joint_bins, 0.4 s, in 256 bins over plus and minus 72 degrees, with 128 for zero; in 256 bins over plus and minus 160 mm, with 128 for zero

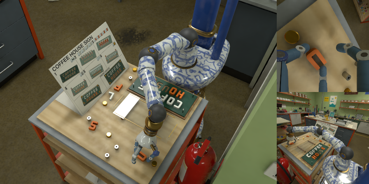R joints -162 -75 -101 63 -92 72 115, 748 119 38, 43 -5 -90, 34 -92 21, 64, tips 0 -40 147, 35 20 147, -34 20 147. Torso joints 485. Base. Camera 1220 398 1209, -53 -33 -79, -54 84 1

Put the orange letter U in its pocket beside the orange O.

128 128 128 128 128 128 128 94 128 136 129 128 128 128 135 124 128 128 128 128 128
